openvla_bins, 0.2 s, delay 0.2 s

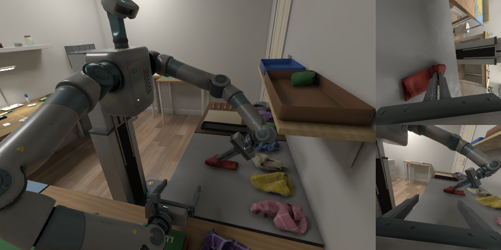R -25 236 685, 28 -23 93, 96 9 -27, 125. L 161 170 905, -66 51 56, -67 -73 -12, 6. Camera 1377, -5 -89 -46

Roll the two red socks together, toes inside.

128 128 128 128 128 128 250 128 127 128 128 126 127 14
